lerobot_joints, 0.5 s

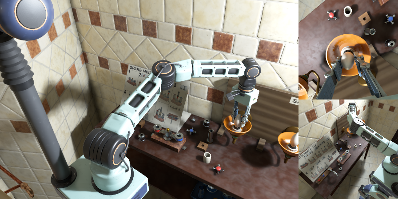R joints -11 77 -79 63 -107 -87 142, 629 -214 205, -1 -1 -100, 21 98 -1, 33. Torso joints 411. Camera -255 -458 991, 59 53 -61, 64 -77 -6
{"j1.pos": -11.2, "j2.pos": 76.6, "j3.pos": -79.5, "j4.pos": 62.8, "j5.pos": -107.5, "j6.pos": -87.0, "j7.pos": 142.3, "grip.pos": 24, "t1.pos": 411.4}

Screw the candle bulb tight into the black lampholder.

{"j1.pos": -11.5, "j2.pos": 76.5, "j3.pos": -79.5, "j4.pos": 63.4, "j5.pos": -107.5, "j6.pos": -87.0, "j7.pos": 142.5, "grip.pos": 43, "t1.pos": 411.4}
